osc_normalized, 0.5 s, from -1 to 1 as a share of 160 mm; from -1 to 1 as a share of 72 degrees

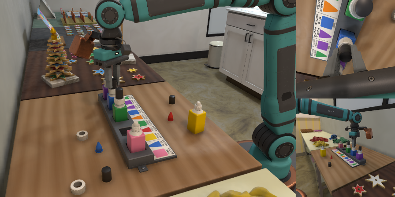R 734 31 124, 0 0 -100, 71 70 0, 23. Base. Camera 717 821 454, -11 -89 -44, -99 12 2

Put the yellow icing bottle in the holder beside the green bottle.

[-0.038, 0.019, 0.025, 0.005, 0.002, 0.056, 0.27, 0.000, 0.000, 0.000]
